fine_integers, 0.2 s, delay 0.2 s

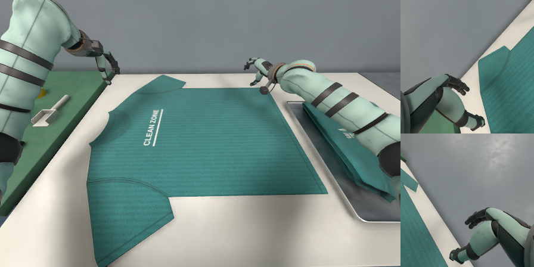R 810 -206 92, 58 20 -79, 73 32 61, 58, tips 13 4 105, 18 75 105, 4 75 105. L 728 308 132, 0 0 -100, -100 -1 0, 58, tips 13 -4 104, 17 -75 105, 4 -75 105. Base. Head 0 30. Camera 268 0 375, 63 0 -77, 0 -100 0
80972,-20555,9187,14637,22100,7123,5795,1273,400,10462,1783,7459,10523,351,7451,10488,72849,30776,13244,22312,-22115,8,5798,1288,-407,10435,1736,-7469,10549,365,-7459,10520,0,0,0,-22,5244

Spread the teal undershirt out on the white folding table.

78546,-25321,8358,18920,22292,4028,5814,1275,446,10460,1778,7388,10523,353,7416,10491,72845,30741,13242,22312,-22116,1,5782,1297,-430,10433,1741,-7454,10548,364,-7442,10518,-1,-1,0,-27,5250
